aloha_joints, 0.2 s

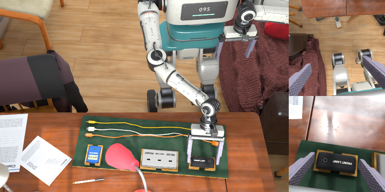R joints 78 2 -83 43 53 -68 57, 714 -69 801, 48 -8 -87, -17 -99 0, 110. L joints 105 38 -78 128 -67 99 -87, 300 120 986, 0 0 -100, 0 -100 0, 128. Torso joints 295. Base. Camera 1251 -366 2113, -56 5 -83, 9 100 0
[1.833, 0.659, -1.359, 2.228, -1.174, 1.730, -1.518, 1.00, 1.356, 0.032, -1.447, 0.759, 0.919, -1.192, 0.993, 0.86, 0.295, 0.000, 0.000, 0.000]

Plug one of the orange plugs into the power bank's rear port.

[1.833, 0.659, -1.359, 2.228, -1.174, 1.730, -1.517, 1.00, 1.381, 0.075, -1.431, 0.867, 0.921, -1.259, 1.033, 0.81, 0.295, 0.000, 0.000, 0.000]
